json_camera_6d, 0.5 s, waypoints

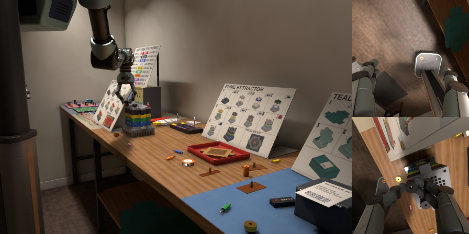R -258 -86 1435, 0 98 18, 97 -5 24, 16, tips 0 -17 145, 12 16 146, -12 16 147. L -759 -100 1281, 0 98 18, 99 2 -13, 126, tips 0 75 145, 12 -74 147, -12 -74 147. Base. Camera 350, 0 -98 -18
{"right": {"position": [-0.258, -0.086, 1.435], "rotation": [-0.249, -0.169, 0.954, 0.969, -0.047, 0.244], "gripper": 0.016, "thumb": [0.000, -0.017, 0.145], "index": [0.012, 0.016, 0.146], "middle": [-0.012, 0.016, 0.147]}, "left": {"position": [-0.759, -0.100, 1.281], "rotation": [0.135, -0.176, 0.975, 0.991, 0.020, -0.134], "gripper": 0.126, "thumb": [0.000, 0.075, 0.145], "index": [0.012, -0.074, 0.147], "middle": [-0.012, -0.074, 0.147]}, "base": [0.000, 0.000, 0.000]}

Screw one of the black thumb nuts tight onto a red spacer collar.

{"right": {"position": [-0.258, -0.085, 1.436], "rotation": [0.795, -0.107, 0.597, 0.607, 0.144, -0.782], "gripper": 0.001, "thumb": [0.000, -0.006, 0.141], "index": [0.012, 0.009, 0.144], "middle": [-0.012, 0.007, 0.144]}, "left": {"position": [-0.758, -0.100, 1.281], "rotation": [0.135, -0.176, 0.975, 0.991, 0.021, -0.134], "gripper": 0.126, "thumb": [0.000, 0.075, 0.145], "index": [0.012, -0.074, 0.147], "middle": [-0.012, -0.074, 0.147]}, "base": [0.000, 0.000, 0.000]}
